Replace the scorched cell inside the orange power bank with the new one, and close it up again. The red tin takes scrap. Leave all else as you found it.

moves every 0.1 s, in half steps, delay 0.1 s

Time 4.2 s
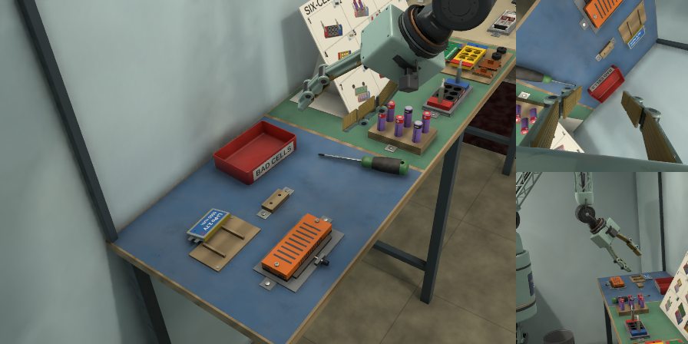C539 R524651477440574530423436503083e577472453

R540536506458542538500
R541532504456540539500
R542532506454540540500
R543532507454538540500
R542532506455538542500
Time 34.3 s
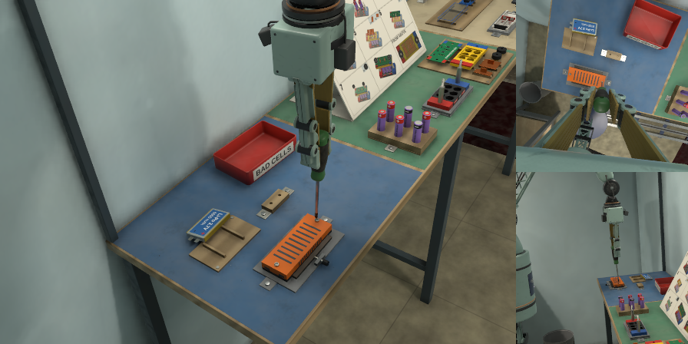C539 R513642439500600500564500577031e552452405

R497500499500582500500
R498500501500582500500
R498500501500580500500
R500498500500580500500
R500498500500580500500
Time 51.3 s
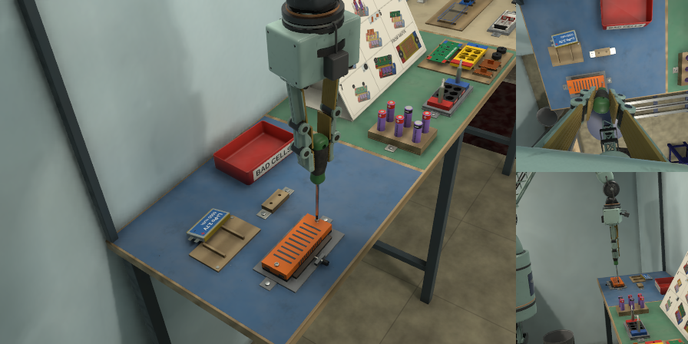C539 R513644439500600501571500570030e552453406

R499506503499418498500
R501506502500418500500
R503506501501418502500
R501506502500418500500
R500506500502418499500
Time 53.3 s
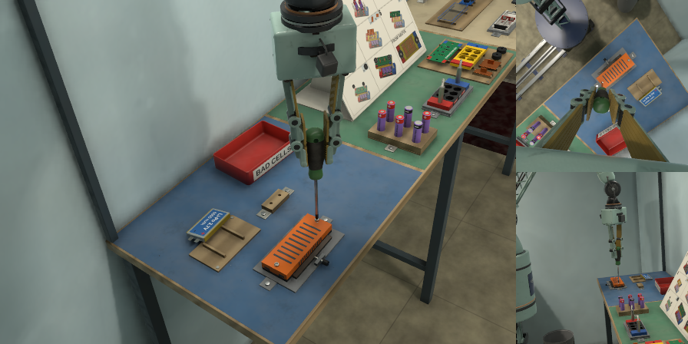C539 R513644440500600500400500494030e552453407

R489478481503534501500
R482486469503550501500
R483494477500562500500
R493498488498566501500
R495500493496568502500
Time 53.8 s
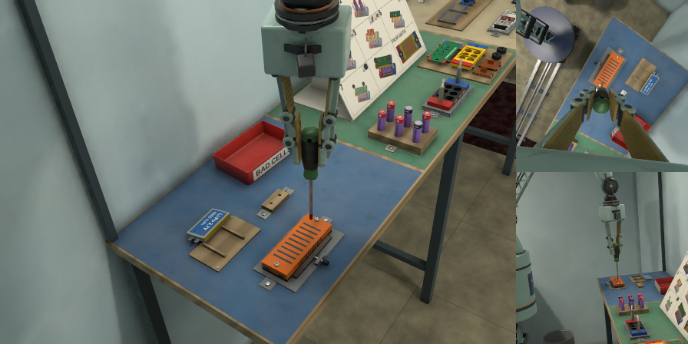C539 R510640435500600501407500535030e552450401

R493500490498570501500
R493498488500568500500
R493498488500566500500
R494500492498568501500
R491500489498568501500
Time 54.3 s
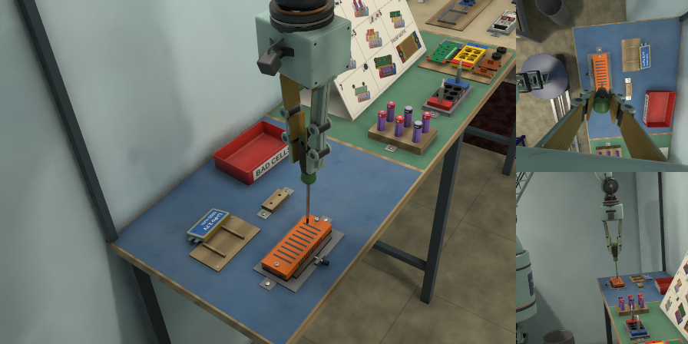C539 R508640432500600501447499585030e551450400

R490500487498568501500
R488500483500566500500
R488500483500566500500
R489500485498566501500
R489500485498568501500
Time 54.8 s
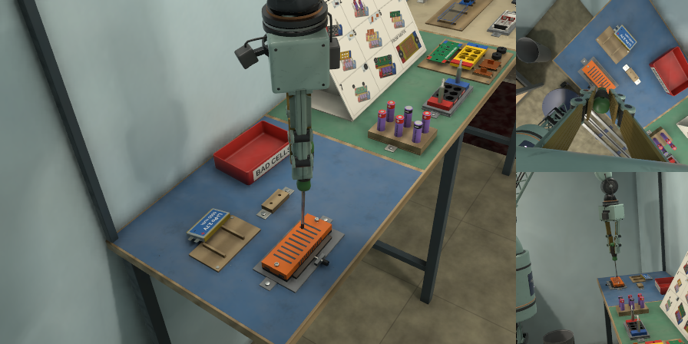C539 R505640428500600500508500600030e549450397

R486500484498566501500
R485500480500566500500
R486500484500566500500
R487500486498568501500
R486500484498566501500
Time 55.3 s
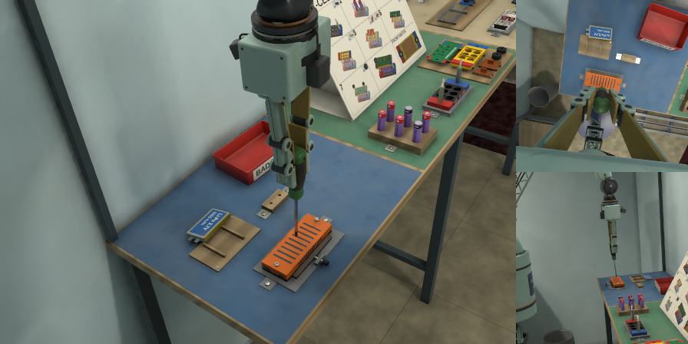C539 R501640424500600500566500575030e547451395

R486500484498566501500
R486502484500566500500
R486500484500568500500
R484500483500566500500
R487500486498566501500
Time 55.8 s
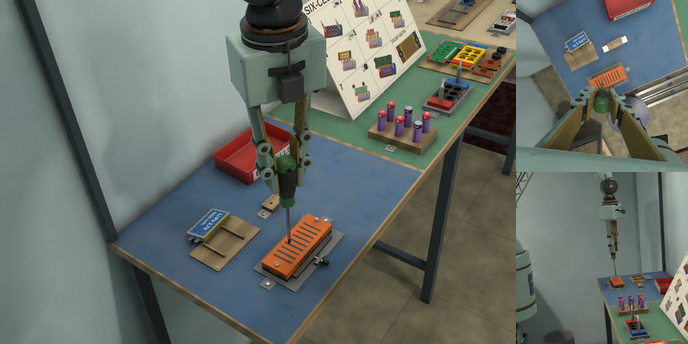C539 R498640420500600500598500521030e544451392

R488500488498568501500
R489500485499568503500
R487500481501566502500
R485500485500566500500
R485500487499566498500
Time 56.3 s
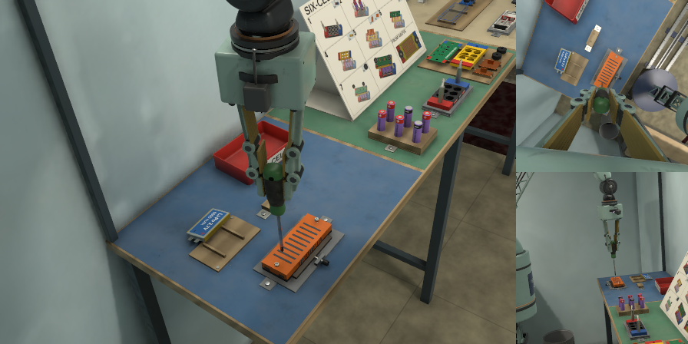C539 R494641416500600500591500459030e542451389

R491500489498558501500
R493500490499546503500
R496498491501526502500
R497500497500510500500
hold
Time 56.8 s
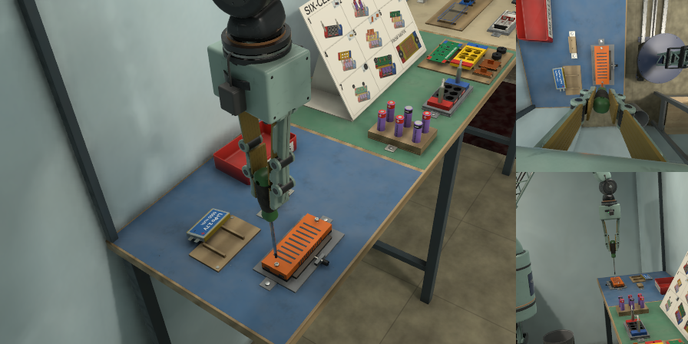C539 R492641413500600500567500426030e541452388

hold
hold
R500508500
R500518500
R499522498
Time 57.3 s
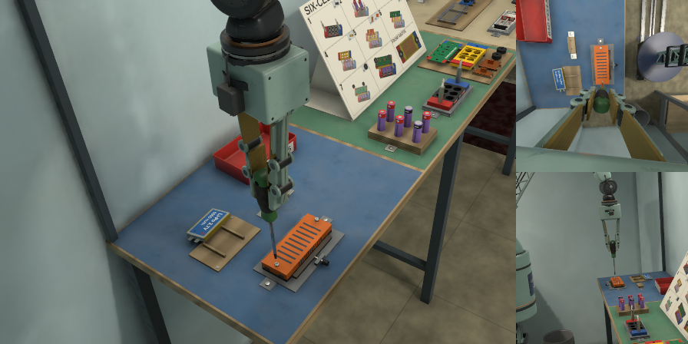C539 R492642413500600500567500426030e540453389

R499520498
R500512500
hold
hold
R499506498502466499500
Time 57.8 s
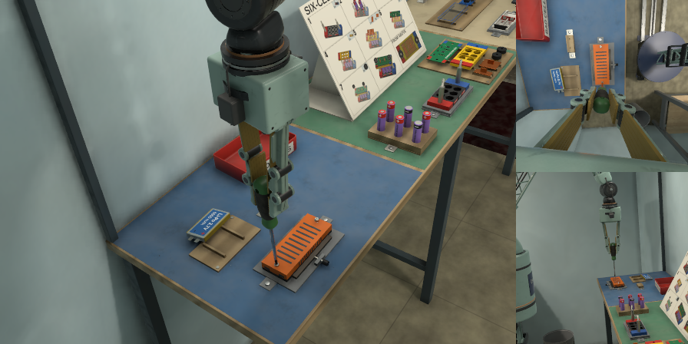C539 R492645413500600499567500426030e538454390

R499506498502432499500
R500504500500420500500
R501504502500420500500
R504504500501418502500
R502504499503418501500
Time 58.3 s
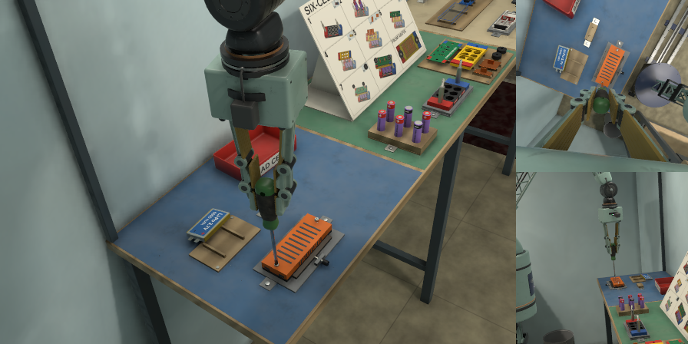C539 R492645413500600499598499479030e538454390

R500504500502418499500
R501504502500418500500
R503504501501418502500
R502504499501420502500
R497504499501420497500
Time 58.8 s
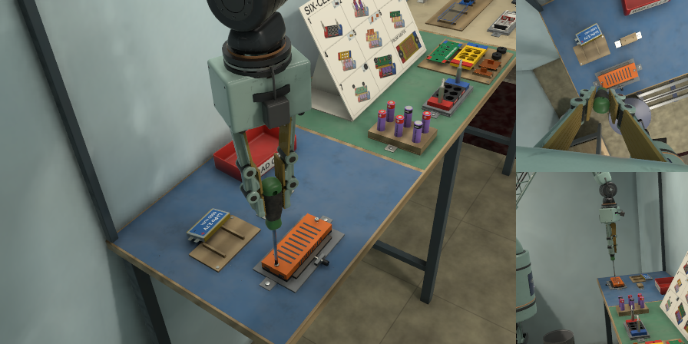C539 R493645413499600500585501553030e538454390

R501504502500418500500
R503504503499418503500
R504504500501418502500
R500504500502418499500
R500504500502420499500
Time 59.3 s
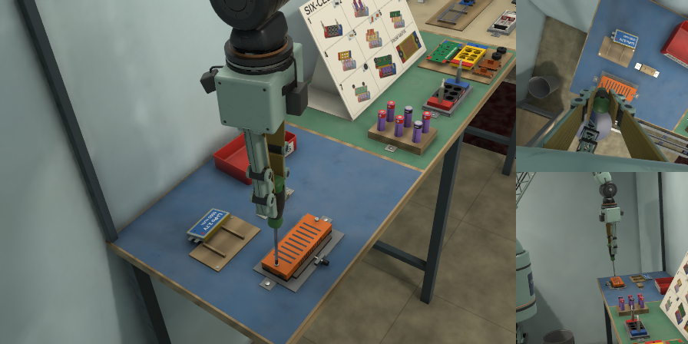C539 R493645413500600500524500597030e538454390

R501504502500420500500
R501504502500418500500
R503504501501418502500
R499504503500418500500
R499504503500418500500
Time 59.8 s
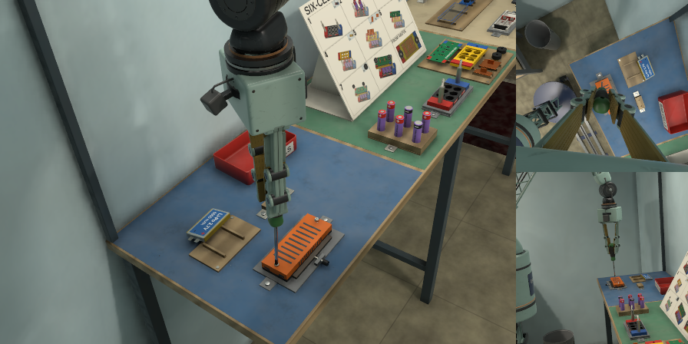C539 R493645413500600500451500587030e538454390

R499504503500418500500
R501504497503418501500
R501504502501418502500
R498504501500420500500
R499504503500420500500
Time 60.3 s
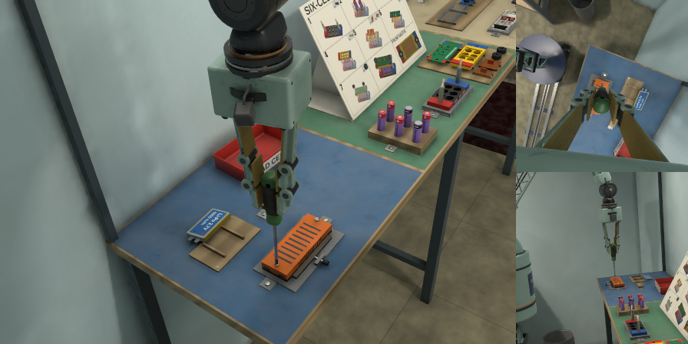C539 R493645414500600500404500528030e538454390

R500504500501418502500
R500504500501418502500
R498504501500420500500
R497504499502420499500
R500504500501420502500
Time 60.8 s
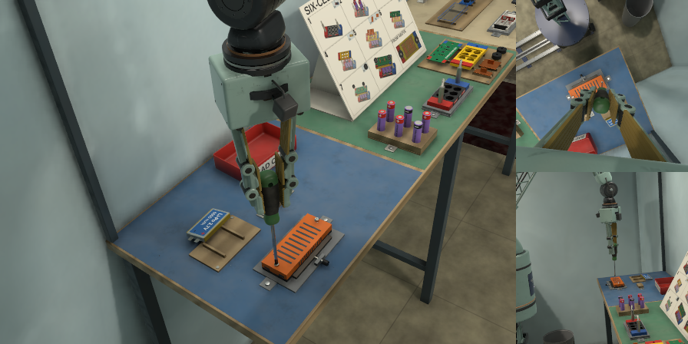C539 R492645414500600500411500454030e538454390

R500504500500446500500
R500504500500478500500
hold
hold
R500496500
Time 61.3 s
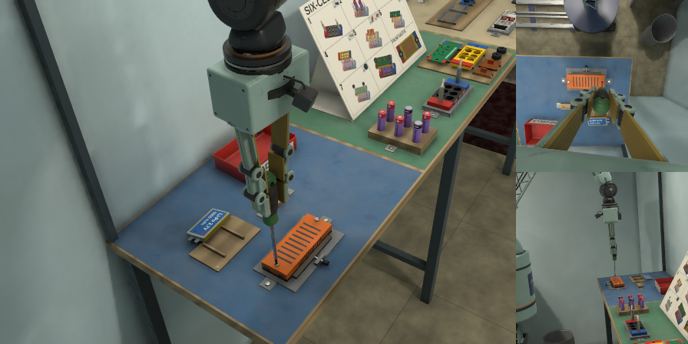C539 R492645414500600500430500428030e538454390

R500488500500506500500
R500488500500534500500
R499494503499564498500
R499500503499578498500
R502500499500580500500
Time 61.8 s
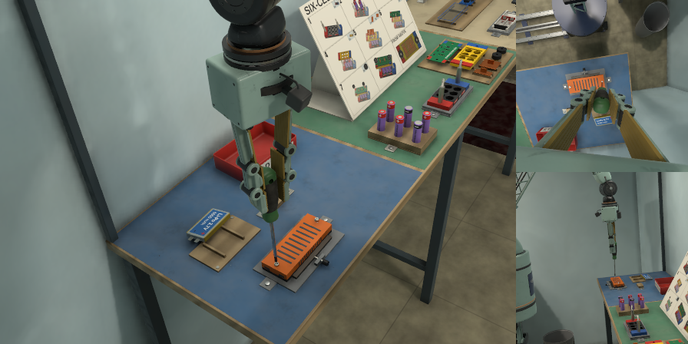C539 R492643414500600500411500455030e539453390

R504500498501580502500
R502498499500580500500
R502498499500580500500
R502500499500580500500
R502500499500580500500
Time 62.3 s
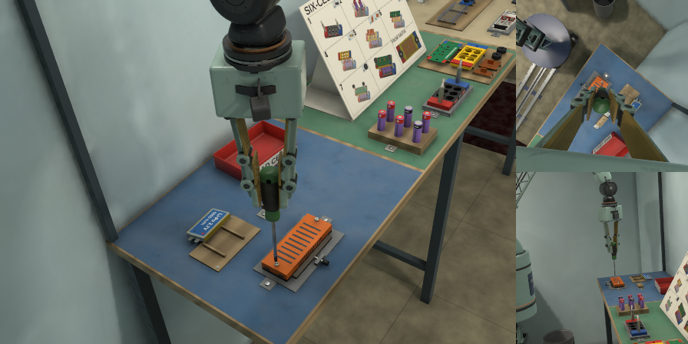C539 R493643414500600500404500529030e540453389

R501500497500580500500
R501500497500580500500
R501500497500580500500
R499500498500580500500
R502500499498580501500
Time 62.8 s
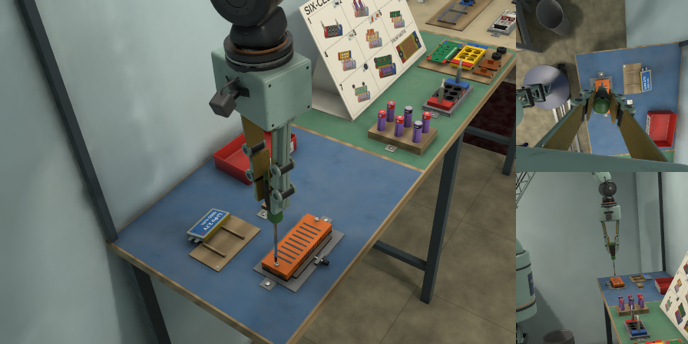C539 R493643413500600500451500587030e540453389

R503498501498580501500
R499498498500580500500
R496500500499580498500
R496500500499580498500
R499500498500580500500
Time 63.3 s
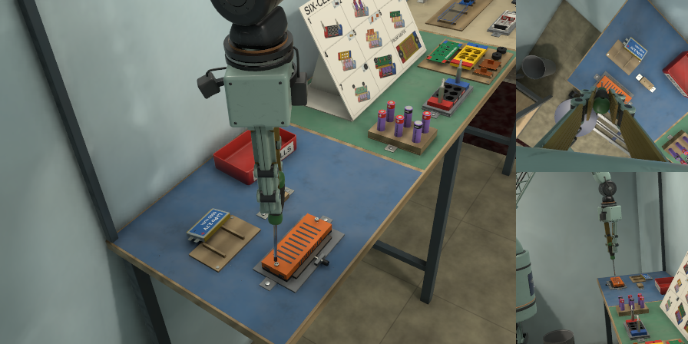C539 R493643413500600500525500597030e540453389

R501500497501580502500
R502500499501580502500
R499500498500582500500
R496498500499582498500
R496500500499580498500
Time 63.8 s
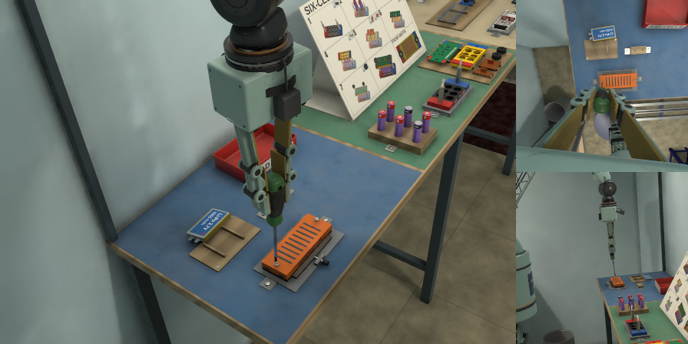C539 R493643413500600500585500552030e539453389

R501500502498580501500
R500500500501580502500
R500498500501580502500
R498500501500580500500
R500500500500580500500
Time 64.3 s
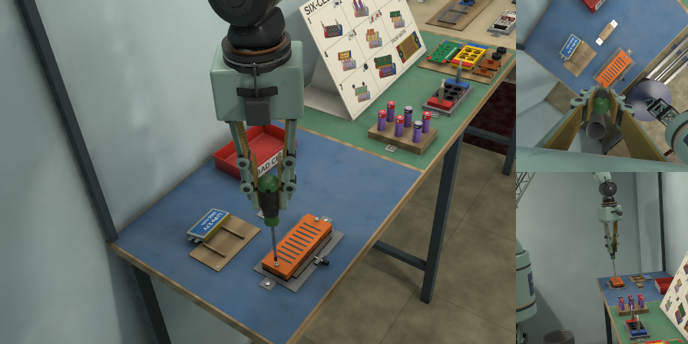C539 R492643413500600500598500479030e539453389

R498500501500582500500
R498500501500578500500
R498506501500552500500
R500514500
R500514500500476500500
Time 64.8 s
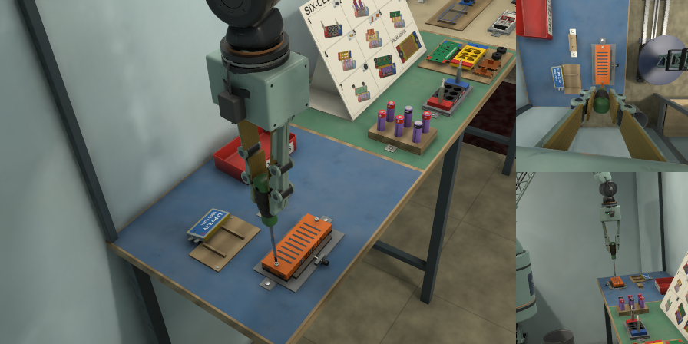C539 R492644413500600500568500426030e538454389

R500506500500440500500
R500504500500422500500
R501504502500418500500
R503504501501418502500
R503504501501418502500
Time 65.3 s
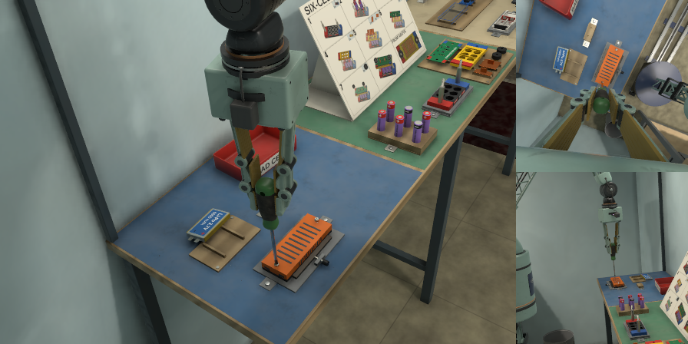C539 R492645413500600499597500477030e538454390

R502504499503418501500
R498504501502418499500
R499504498502418499500
R503504501501418502500
R502504499501418502500
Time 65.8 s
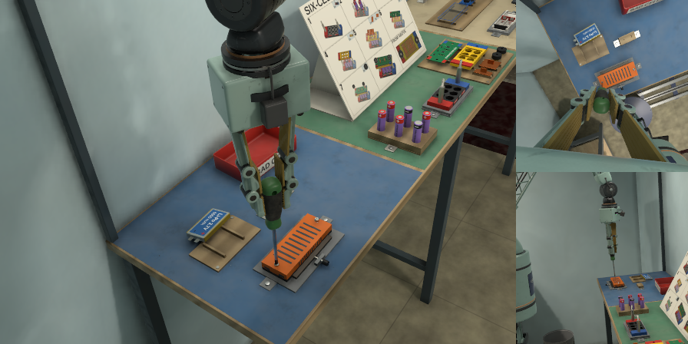C539 R492645413501600500586500550030e538454389

R501504502500418500500
R501504502500418500500
R501504502500418500500
R501504502500418500500
R500504500502418499500
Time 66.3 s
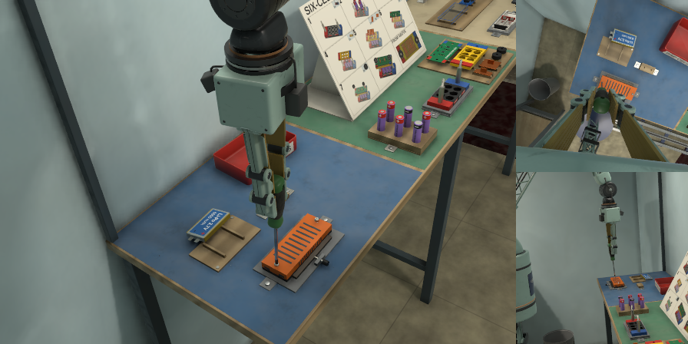C539 R493645413500600500528500596030e539454390

R499504498502418499500
R503504501501418502500
R501504502500418500500
R501504502500418500500
R498504501502416499500
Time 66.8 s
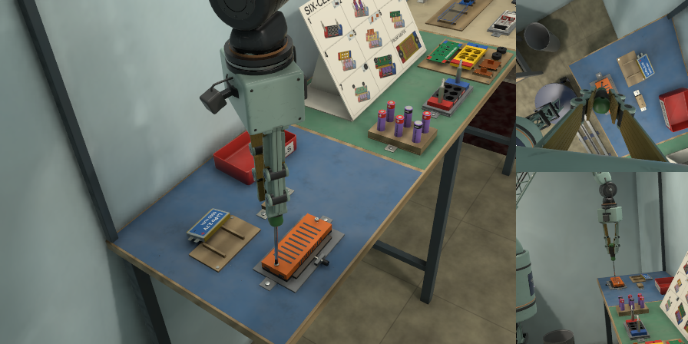C539 R493645413500600500453500589030e539454390

R498504501502416499500
R499504503500418500500
R502504499501418502500
R498504501500418500500
R498504501500418500500
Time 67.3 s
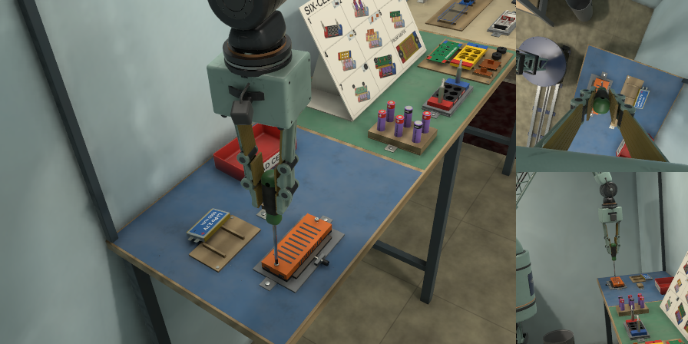C539 R493645414500600500405500531030e538454390

R498504501500418500500
R502504499501418502500
R498504501500418500500
R496504502499418498500
R498504501500418500500
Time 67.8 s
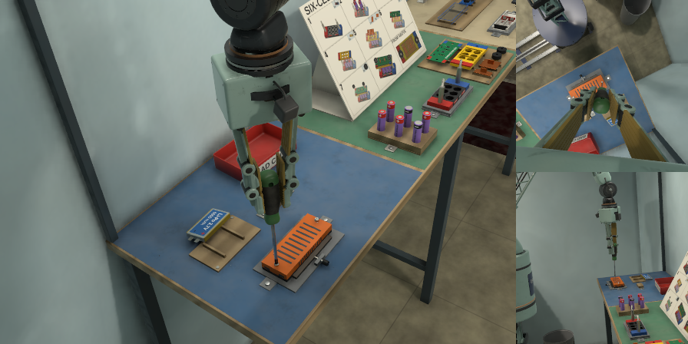C539 R492645414500600499410500457030e538454390

R502504499501438502500
R498504496502472499500
hold
R499504498
hold
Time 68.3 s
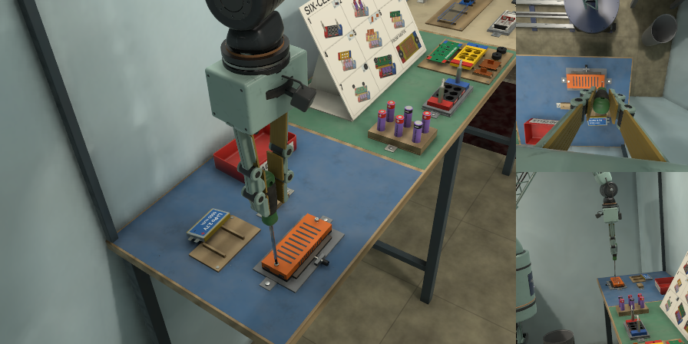C539 R492645414500600501430501428030e538454389

R501500502
R500490500
R500486500500520500500
R503490503500554500500
R501500502500576500500
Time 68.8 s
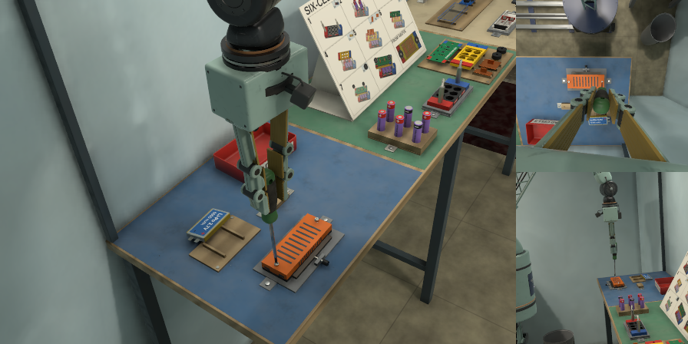C539 R492643414500600500423500437030e540453389

R502500499500580500500
R502498499500580500500
R503500501500580500500
R502500499500580500500
R501500497500580500500
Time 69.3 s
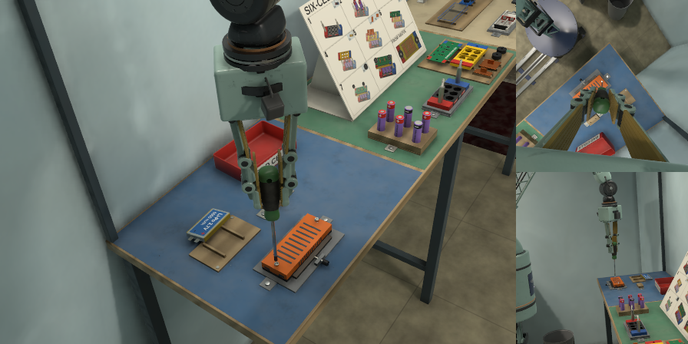C539 R493643414500600500400500508030e540453389

R502498499500580500500
R502500499500580500500
R503500497500580500500
R501500497500580500500
R501500497500582500500
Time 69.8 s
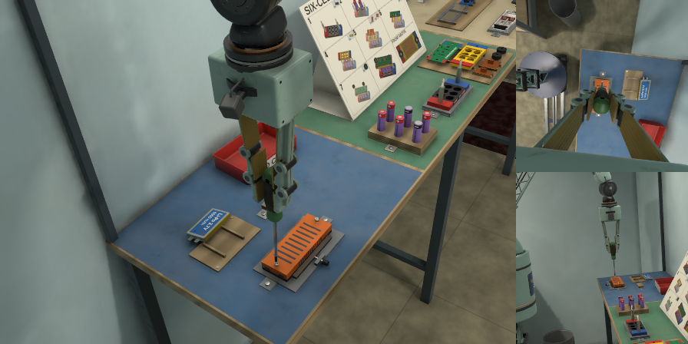C539 R493643413500600500433500574030e540453389

R502500499498580501500
R502500499498580501500
R499498498500580500500
R497498499499580498500
R499500498500580500500
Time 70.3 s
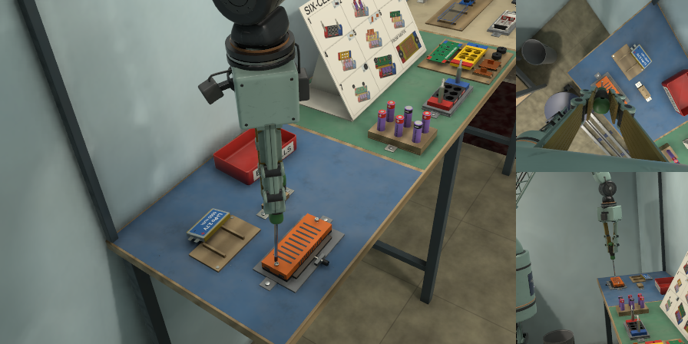C539 R493643413500600500504500600030e540453389

R499502498500580500500
R498500496500580500500
R497498499500582500500
R497498499500582500500
R497500499500580500500
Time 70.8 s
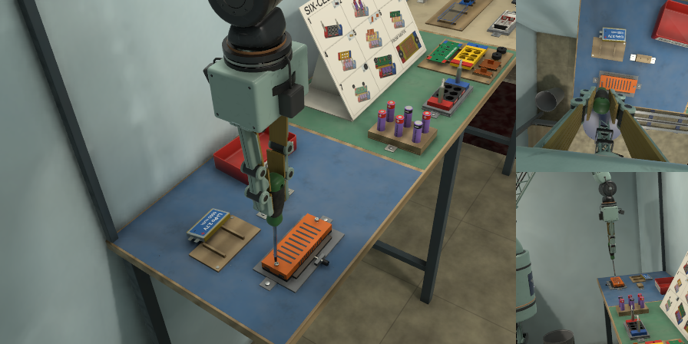C539 R493643413500600500572500569030e540453389

R497500499500580500500
R501500502498580501500
R501500502498580501500
R498500501500580500500
R498500501500580500500
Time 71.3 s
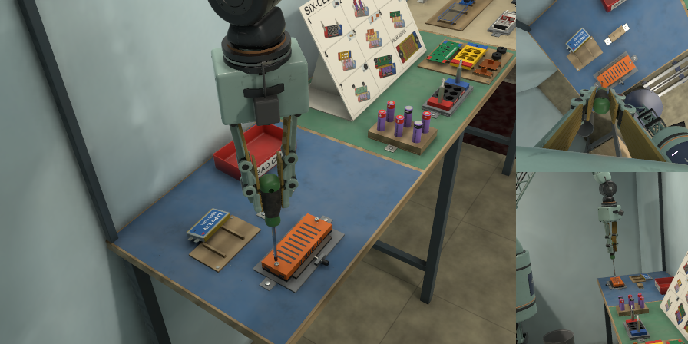C539 R492643413500600499600500500030e539453389

R498498501500580500500
R498500501500580500500
R498500501500580500500
R499504503500564500500
R500512500500534500500
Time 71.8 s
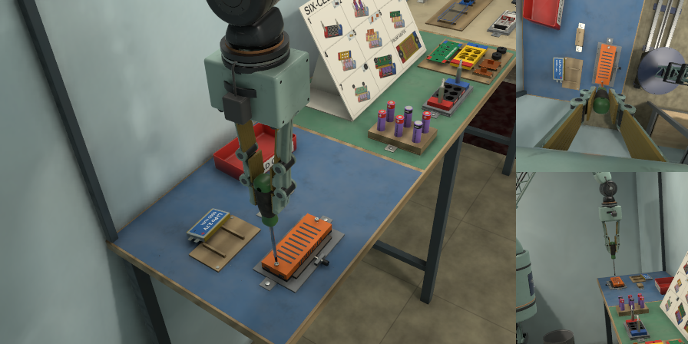C539 R492643413500600500573500432030e539453389

R497514499500494500500
R500508500500452500500
R501504497503428501500
R501504497503420501500
R499504498502418499500
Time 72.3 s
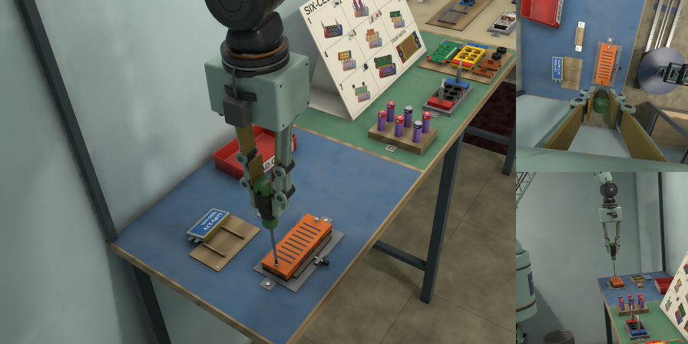C539 R492645412500600500590500456030e538454389

R501504502500418500500
R505504502499416503500
R504504500501418502500
R500504500502418499500
R500504500502418499500
